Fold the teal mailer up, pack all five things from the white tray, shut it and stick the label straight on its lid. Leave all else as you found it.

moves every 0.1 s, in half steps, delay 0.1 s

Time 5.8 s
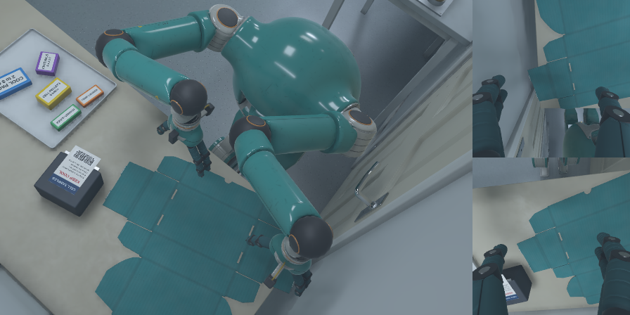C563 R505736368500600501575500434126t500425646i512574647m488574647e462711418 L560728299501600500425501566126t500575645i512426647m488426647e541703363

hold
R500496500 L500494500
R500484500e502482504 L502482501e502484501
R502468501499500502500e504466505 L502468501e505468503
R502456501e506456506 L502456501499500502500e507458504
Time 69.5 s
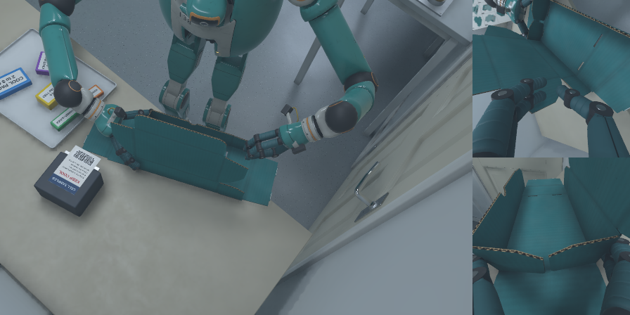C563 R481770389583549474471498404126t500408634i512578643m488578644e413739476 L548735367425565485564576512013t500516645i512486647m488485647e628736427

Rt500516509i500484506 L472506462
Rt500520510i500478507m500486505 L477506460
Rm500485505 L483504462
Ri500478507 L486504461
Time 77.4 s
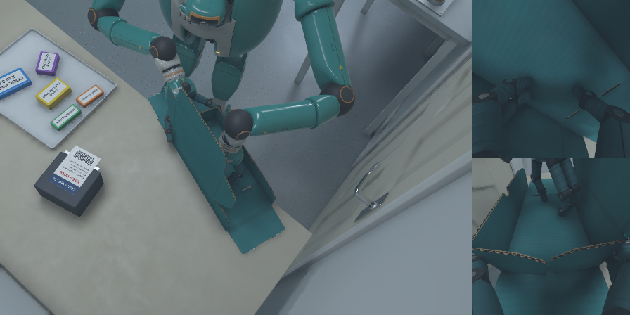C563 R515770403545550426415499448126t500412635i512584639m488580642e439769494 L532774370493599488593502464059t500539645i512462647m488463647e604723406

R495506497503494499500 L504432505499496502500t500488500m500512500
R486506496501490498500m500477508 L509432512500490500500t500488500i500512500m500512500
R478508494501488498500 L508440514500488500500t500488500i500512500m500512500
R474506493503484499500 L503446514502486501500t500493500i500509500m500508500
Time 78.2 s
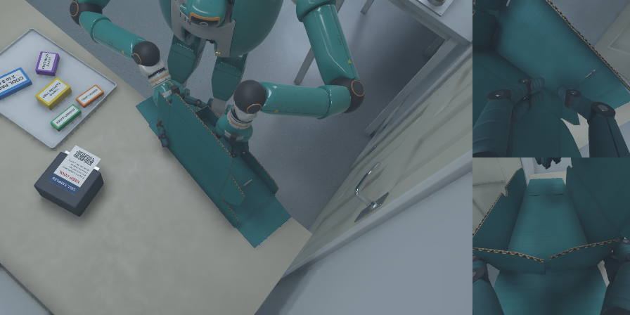C563 R508770401557550435425499434126t500410635i512582640m488578644e423758490 L531747376486598488598512482015t500515644i512483646m488483646e608711404

R462506486501476498500i500497501m500476507 L461472518507474535500t500499500i500501500m500501500
R458506484503476499500 L457472516507474539500t500494497i500506498m500506498
R458506484503476499500 L456474515505474538500t500507503i500496502m500496502
R458506484503476499500 L455476512501474536500
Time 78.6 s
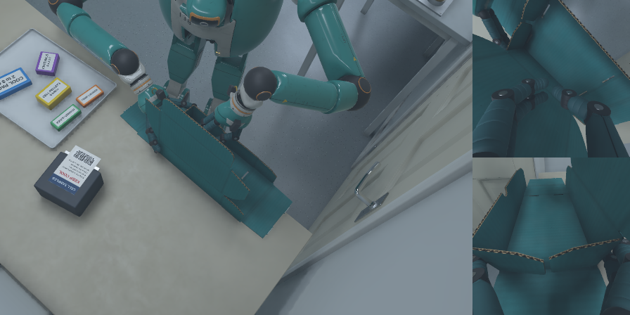C563 R500770398568550446438499422126t500410634i512581640m488578644e411746486 L522740380462592488592538502004t500509643i512489645m488489645e611715406

R459506482503476499500 L453476509499472537500
R460506480503478499500 L451474508497472540500
R464506483503478499500t500513507i500499501m500475507 L451474508497474540500
R467506485503478499500 L450474505495474539500
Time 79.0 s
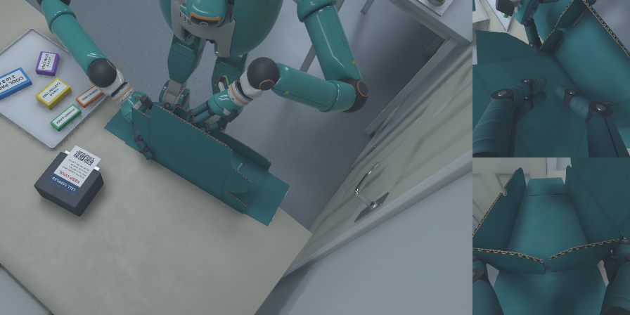C563 R492770394576550458452499412126t500410634i512581640m488578644e409740482 L511734382441577476575563519013t500515645i512486646m488485646e611722409

R470506484503480499500 L452474501493476538500
R472506485503480499500 L458478500494478534500
R476506485503482499500 L469486497495482523500
R478506486503484499500 L477494495495484511500
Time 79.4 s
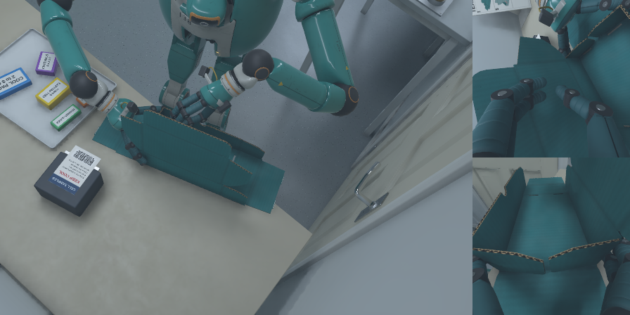C563 R486770391581550470466499406126t500409634i512582640m488577644e412739478 L501728382429559461552581528013t500515645i512485647m488485646e607730410

R481506489503486499500 L483498497497486505500
R485506493503490499500 L489500498499490502500
R490508496t500513507i500499500m500475507 L494502499500494500500
R497512498503498499500
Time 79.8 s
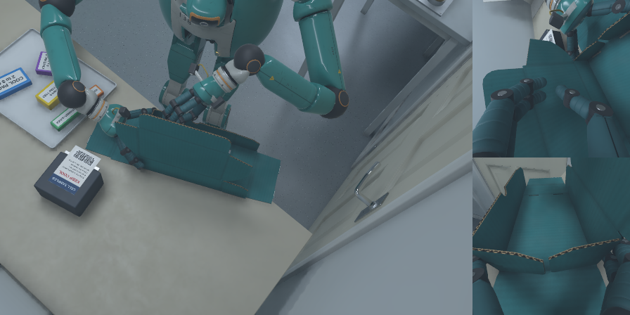C563 R483770390584550477475499403126t500409634i512582640m488577644e414738474 L498727381431555454546583530013t500515645i512485647m488485646e603732410

hold
hold
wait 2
L501502498
Ri500501500m500474507 L501504498
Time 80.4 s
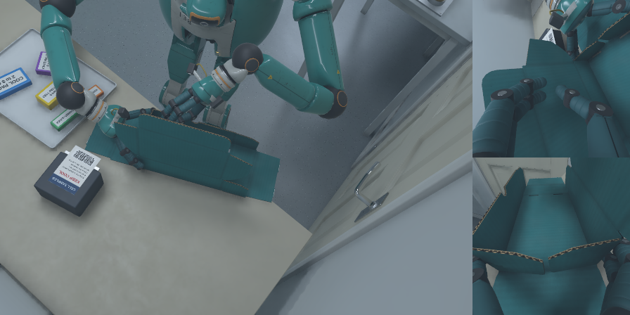C563 R483770389584550478475499403126t500409634i512581640m488577644e414738474 L497727381431556454546583531013t500515645i512485647m488485646e603732410

hold
hold
Rt500512507i500490505m500477507
hold
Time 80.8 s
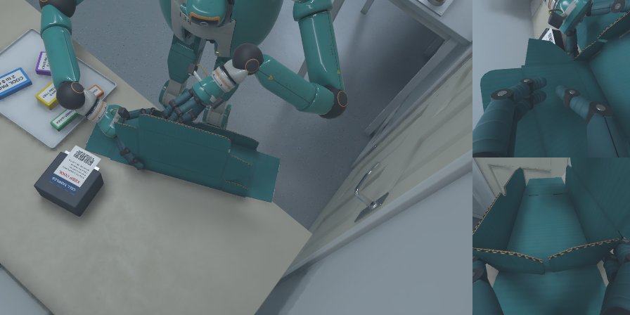C563 R483770389584550477475499403126t500409634i512581640m488577644e414738474 L498727381431556454546583531013t500515645i512485647m488485646e603732410

L500500488
Ri500494503 L503500472500498500500
L505498465500496500500
L500498469
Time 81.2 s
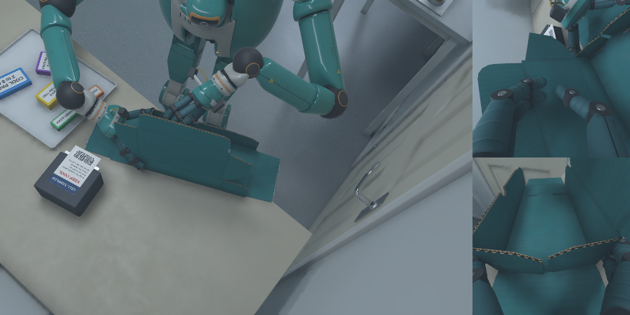C563 R483770389584550477474499403126t500408633i512579642m488576644e414738474 L498727377432556453546583531013t500515645i512485647m488485646e603732409

Rt500512507i500493503m500479506 L495498474
L493498477
Rt500512506i500492503m500480506 L495498478
Rt500516509i500487505m500476507 L495500478
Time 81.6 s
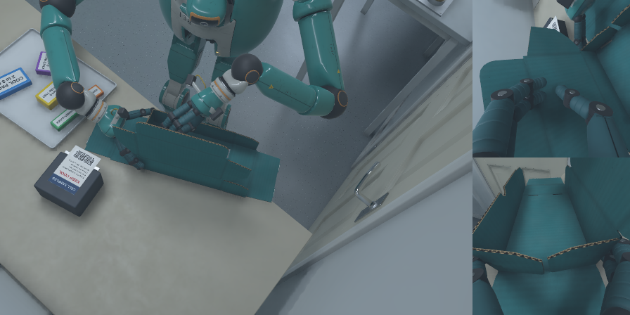C563 R483770389584550477474499403126t500407633i512579642m488576644e414738474 L497727372432556453546583532012t500515645i512485647m488486646e602730409

Rt500519511i500483507m500473508 L494500475m500499501
Rt500517510i500485507m500474508 L494500475
Rt500516510i500488506m500477508 L495498481
Rt500515510i500490505m500480507
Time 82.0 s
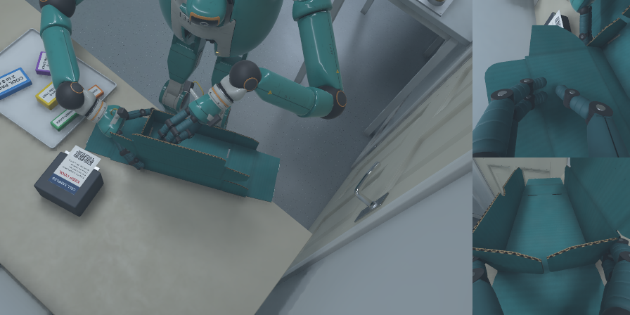C563 R483769389584550477474499403126t500406633i512578643m488575645e414738474 L496727367432556453546583532012t500515645i512485647m488488646e600730408

R501512503t500515509m500482506 Lm500496502
Rt500521511i500483506m500476507
Rt500522512i500480507m500474507 Lm500495502
Rt500522512i500479507 L504502505m500495502
L514504520m500494501
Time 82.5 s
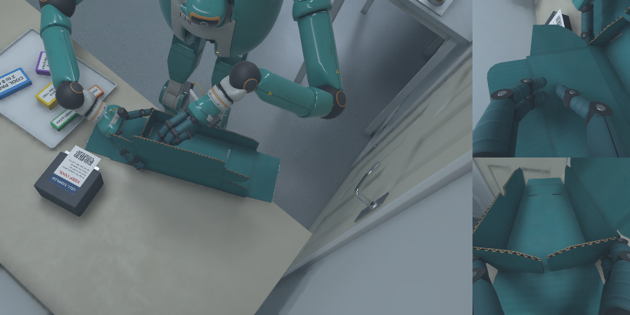C563 R483769389584550477474499403126t500406633i512577644m488576646e414738474 L496726368432556453546583531012t500515645i512485647m488487646e601730408

Rt500521511m500475507 L519504530m500495501
Rt500517510i500484506m500479506 L521504534
Rt500516509i500488505m500483506 L521504534m500499500
Rt500515509i500491504m500485505 L519502535
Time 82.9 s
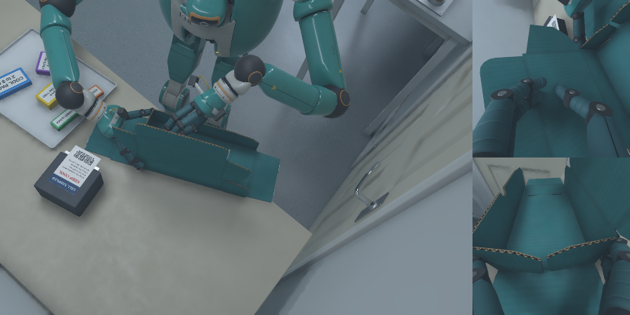C563 R483769389584550477474499403126t500406633i512577644m488575646e414738474 L500727374432555452546583531014t500515645i512485647m488482648e606731410

Rt500514509i500493504m500487505 L514502527m500502499
Rt500519510i500485505m500480506 L507502511m500503499
Rt500523512i500480507m500477507
Ri500478507
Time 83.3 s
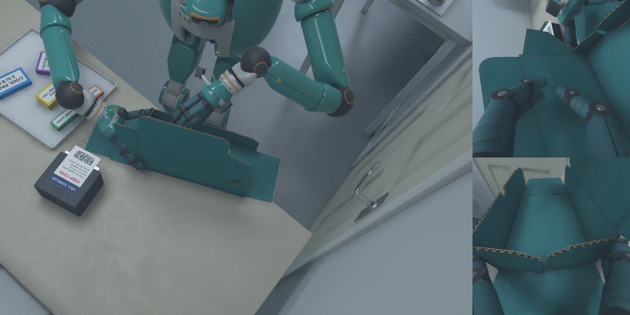C563 R483770389584550477474499403126t500406633i512578643m488576645e414738474 L503727379432555452546583532013t500515645i512485647m488484647e608732411

Rm500476507
Rt500521511m500477507 L493500493
L481500481
Rt500517510i500484506m500482506 L477500472
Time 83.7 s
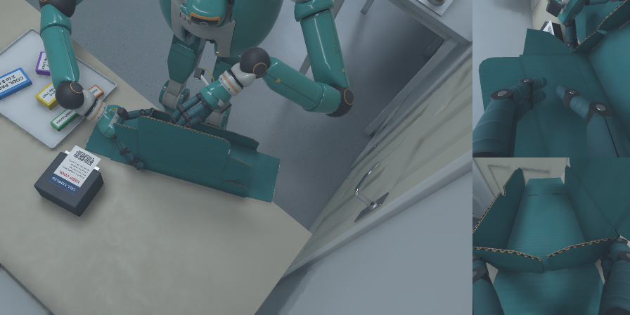C563 R483769389584550477474499403126t500406633i512577644m488576646e414738474 L501727377432556453546583531013t500515645i512485647m488485647e606731410

Rt500515509i500488505m500485505 L483498473
Rt500514509i500490504m500486505 L491498476
Rt500513508i500492503m500488504 L494498475
Rt500519510i500487505m500484505 L492498474
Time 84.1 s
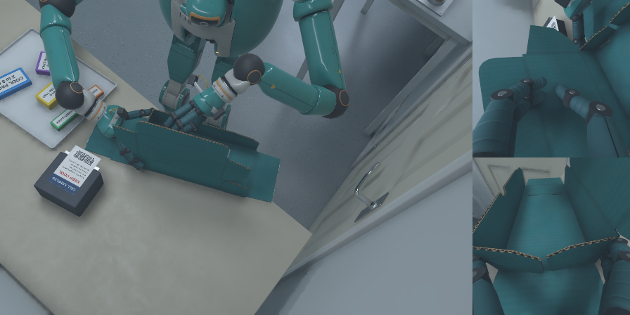C563 R483770389584550477474499403126t500405633i512578643m488576645e414738474 L498727372432556453546583532012t500515645i512485647m488486646e603730409

Rt500523512i500482506m500480506 L492498474
Rt500523512i500480507m500479506 L492500474
Ri500479507 L491500476m500498501
L491500476m500497502
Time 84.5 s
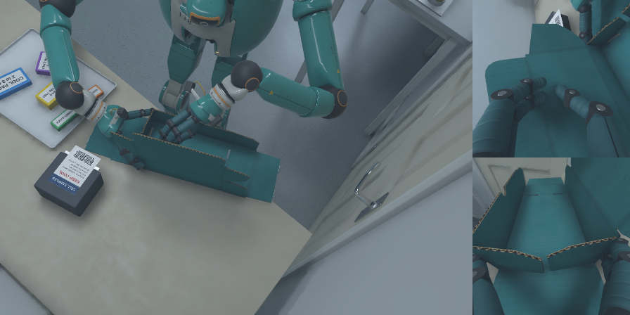C563 R483770389584550477474499403126t500407634i512577643m488576645e414738474 L497726367432556453546583531012t500515645i512485647m488488645e601730408

Rt500519510i500481506m500481506 L491500473m500496502
Rt500516509i500484506m500485505 L494500480m500495502
Rt500515509i500487505m500486505 L497500489m500495502
Rt500514508i500490504m500488504 L506502509m500495502
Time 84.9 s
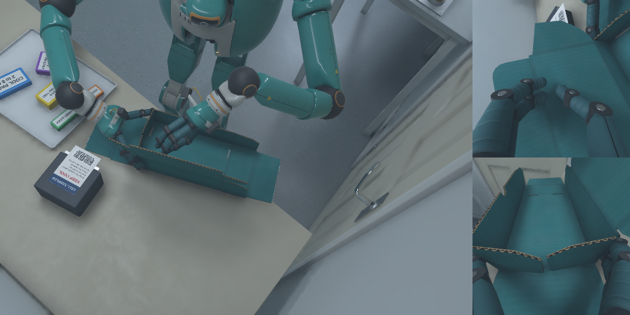C563 R483770389584550477474499403126t500406633i512577643m488576645e414738474 L495726363432556453546583532012t500515645i512485647m488487646e599729407

Rt500513508i500491504m500489504 L519502535m500495502
Ri500492504m500490504 L530504551m500496501
Rt500515509i500489505m500488505 L532506555
Rt500522512i500481507m500482506 L535506550501502498500
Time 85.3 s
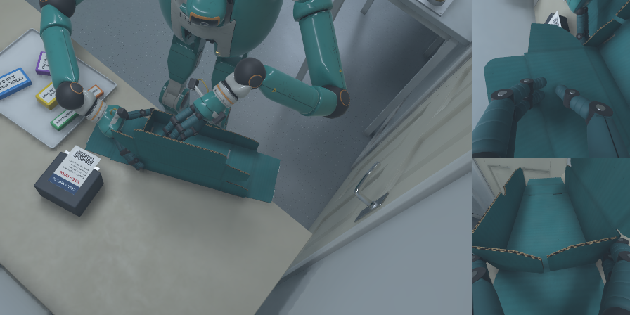C563 R483770389584550477474499403126t500406634i512579643m488577645e414738474 L501726373432555452546583531014t500515645i512485647m488482648e605731410

Rt500523512i500477507m500479506 L543508540501506498500m500502499
L560512520502514497500m500503499
Ri500478507m500480506 L583520494504522493500
Rt500520511i500482507m500483506 L599522481504528493500
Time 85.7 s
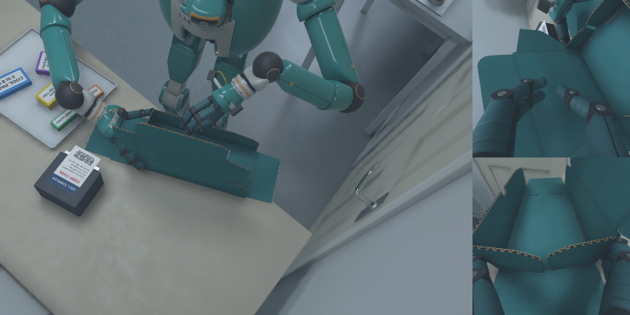C563 R483770389584550477474499403126t500407634i512576644m488576645e414738474 L514729378429558460551581528013t500515645i512485647m488484647e621728417

Rt500515509i500486506m500487505 L603522476504530493500
Rt500514508i500488505m500489504 L603524474502530492500
Rt500516509i500485506m500487505 L601524473501530494500
Rt500521511i500479507m500482506 L598526471503524495500
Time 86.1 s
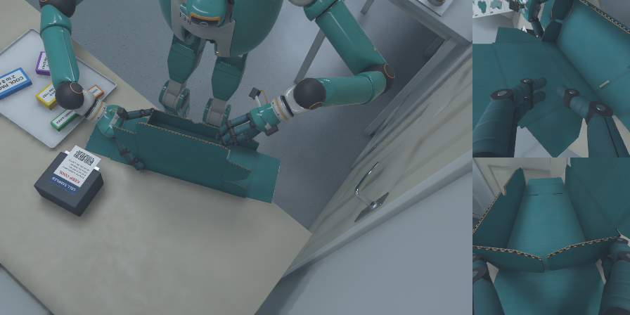C563 R483770389584550477474499403126t500406634i512578643m488577645e414738474 L537734373425563478560578517013t500515645i512485647m488485647e637722428

Rt500522511i500477507m500481506 L593532463502516497500
Rt500523511i500476507 L583542452499514497500
L570552442499514497500
Rt500517510i500482507m500486505 L549560436500522496500
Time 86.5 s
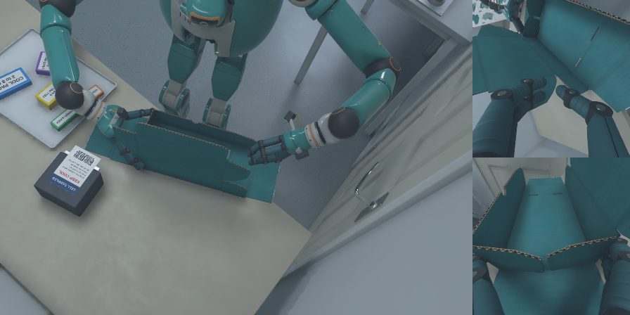C563 R483770389584550477474499403126t500407634i512576644m488576645e414738474 L556743364424564487563577511013t500515645i512485647m488485647e639724432

Rt500515508i500486505m500488504 L517568433500534493500
Rt500514508i500489505m500489504 L496568437498540492500
Rt500515509m500490504 L491558445498538492500
Rt500522512i500480507m500484506 L492548455500532493500
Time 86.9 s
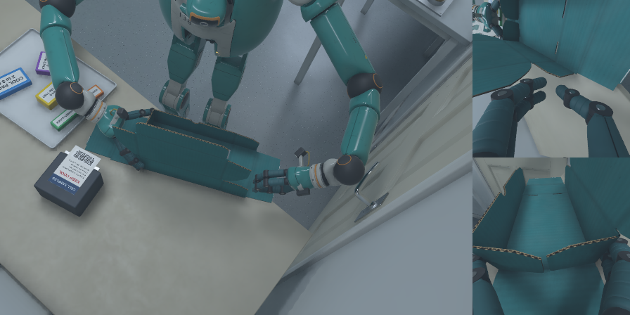C563 R483770389584550477474499403126t500406633i512578643m488577645e414738474 L558757351426567508567574492013t500515645i512485647m488485647e622727417

Rt500524512i500476507m500482505 L493546458499530495500
Rm500482506 L495536469499522495500
L497516486
Rt500520511i500480507m500485505
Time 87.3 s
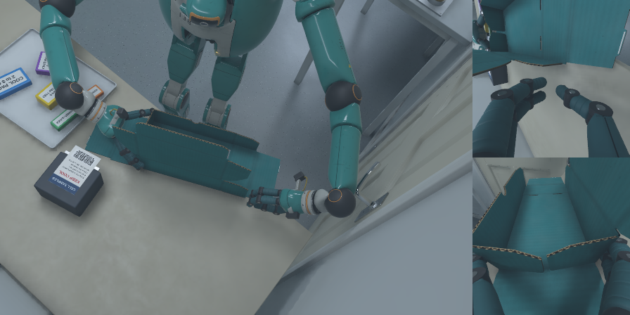C563 R483770389584550477474499403126t500407634i512576644m488576645e414738474 L556764345430569519567572481013t500515645i512485647m488485647e608723408

Rt500517509i500484506m500489504
Rt500515508i500487505m500491503 L501502498500500500500
Rt500514508i500489505m500492503 L501502498
Rt500513508i500490504 L493504500502500504500
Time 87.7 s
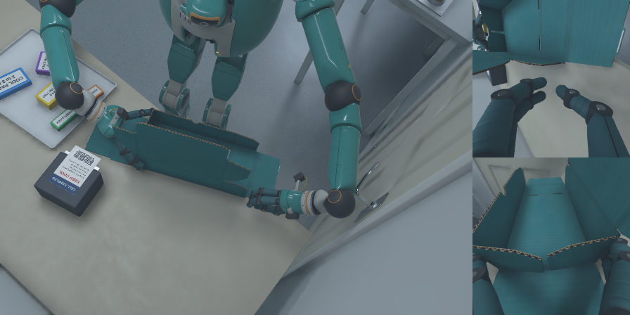C563 R483770389584550477474499403126t500407634i512578643m488577645e414738474 L557764345431569519567572481013t500515645i512485647m488485647e608723408

Rt500516509i500486505m500489504 L463514510507504523500
Rt500523512i500477507m500483506 L438522521510506537500
Rt500524512i500476508m500482506 L451520526508502529500
L478510529505496515500
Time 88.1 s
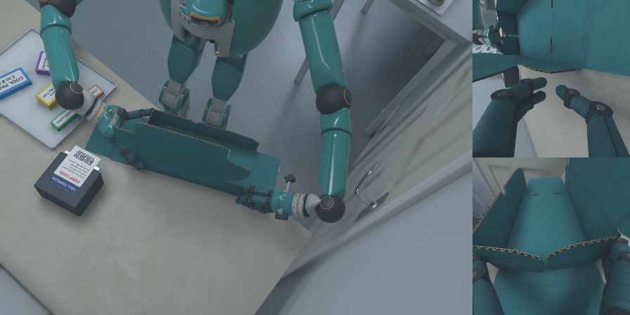C563 R483770389584550478475499403126t500407634i512577644m488577645e414738474 L547767349419554525551584484013t500515645i512485647m488485647e603730409

Rt500519511i500481507m500486505 L502504534501490505500
Rt500516509i500484506m500489504 L515502537501486503500
Rt500515509i500486506m500490504 L513502543502484501500
Rt500514508i500489504m500492503 L502502546500484500500
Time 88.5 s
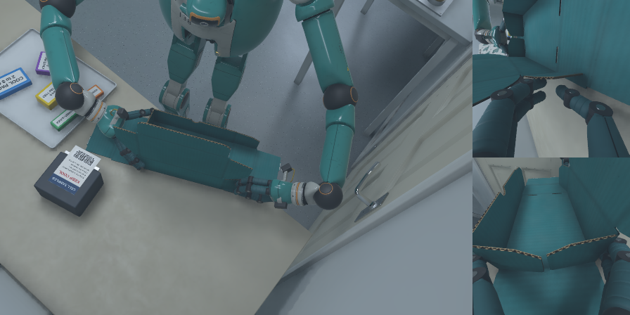C563 R483770389584550478475500403126t500406634i512576644m488576645e414738474 L548767358416552517551586490013t500515645i512486646m488485647e616738420

Ri500492503 L490500543499486502500
Rt500513508i500492503 L482500541501486503500e540516546
Rt500517510i500487505m500488504 L475502537502484501500
Rt500520511i500483506m500486505 L469502532502484501500
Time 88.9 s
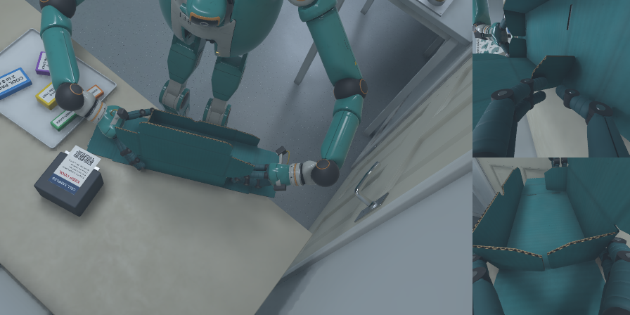C563 R483770389584550479476500403126t500407634i512577644m488577645e414738474 L544767366414551506551586496013t500515645i512486646m488485647e626742430

Rt500524512i500480506m500483505 L464502525499486502500
Rt500521511i500481506m500485505 L458500519499486502500i500496502
Rt500517509i500485505m500489504 L454502514502484501500
Rt500515508i500489504m500492503 L453500504502484501500i500499500
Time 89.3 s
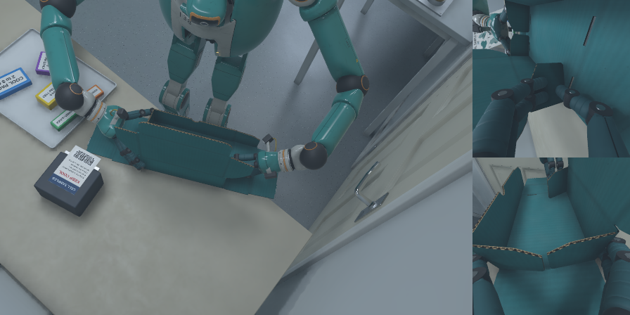C563 R483770389584550479475500403126t500407634i512576644m488576645e414738474 L536767371414551496550586502011t500515645i512485647m488489646e627745435

Rt500514508i500491503m500491503 L455500493499488502500m500495502
Rt500513507i500492503m500491503 L470500488
L519500495500508496500m500496501
Rm500491504 L567500498502518492500m500497501
